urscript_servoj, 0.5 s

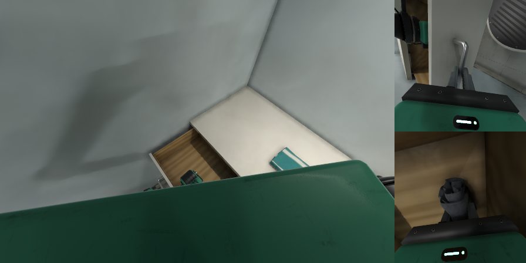R joints -9 -7 -31 74 -11 -71 5, 308 4 647, -1 0 -100, -49 87 0, 28. L joints 1 47 -68 93 29 -2 83, 299 158 716, 36 -65 -66, -34 57 -75, 12. Torso joints 833. Base. Camera 120 -8 1609, 52 -8 -85, -14 -99 0
servoj([-0.1542, -0.1256, -0.5379, 1.2900, -0.1929, -1.2307, 0.0793]) # right
rq_move(191) # right
servoj([0.0134, 0.8140, -1.1906, 1.6192, 0.5133, -0.0370, 1.4415]) # left
rq_move(228) # left
set_torso([0.833])
set_base([0.000, 0.000, 0.0000])

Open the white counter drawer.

servoj([-0.1426, -0.1288, -0.5363, 1.2406, -0.1947, -1.1865, 0.0868]) # right
rq_move(101) # right
servoj([0.0131, 0.8147, -1.1898, 1.6193, 0.5136, -0.0361, 1.4420]) # left
rq_move(242) # left
set_base([0.000, 0.000, -0.0004])
